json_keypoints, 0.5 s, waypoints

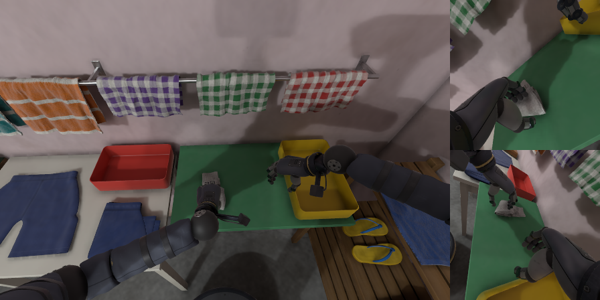R 479 -189 933, -1 0 -100, 54 84 0, 47, tips 15 16 125, 21 78 125, 4 78 125, -12 78 122, -28 81 109. L 457 33 859, 23 0 -97, -97 2 -23, 48, tips 15 -15 125, 21 -78 125, 4 -78 125, -13 -79 121, -28 -81 109. Base. Head 0 50. Camera 127 0 1535, 64 0 -77, 0 -100 0
{"right": {"points": [480.1, -189.6, 1052.5, 461.2, -217.8, 932.6, 497.4, -160.9, 932.5], "thumb": [15.1, 15.7, 124.6], "index": [21.0, 78.0, 125.2], "middle": [3.9, 78.2, 125.0], "ring": [-12.3, 78.5, 121.7], "little": [-27.7, 80.6, 109.4]}, "left": {"points": [429.0, 33.8, 975.6, 423.9, 33.9, 851.0, 489.9, 32.5, 866.8], "thumb": [14.9, -15.1, 124.5], "index": [21.2, -78.1, 125.5], "middle": [3.8, -78.1, 125.3], "ring": [-12.9, -78.7, 121.3], "little": [-27.5, -80.9, 109.4]}, "base": [0.0, 0.0, 0.000], "head": [0.000, 0.874]}

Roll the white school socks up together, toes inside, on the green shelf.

{"right": {"points": [480.1, -189.6, 1052.5, 461.2, -217.8, 932.6, 497.3, -160.9, 932.4], "thumb": [15.0, 16.1, 124.6], "index": [21.0, 78.2, 125.2], "middle": [4.0, 78.9, 124.9], "ring": [-12.3, 79.4, 121.7], "little": [-27.7, 80.5, 109.4]}, "left": {"points": [419.4, 34.4, 959.1, 424.4, 33.7, 834.5, 489.2, 32.4, 855.7], "thumb": [15.0, -14.9, 124.5], "index": [21.2, -77.4, 125.5], "ring": [-12.8, -78.1, 121.3], "little": [-27.5, -81.1, 109.4]}, "base": [-0.1, 0.0, 0.000], "head": [0.002, 0.874]}
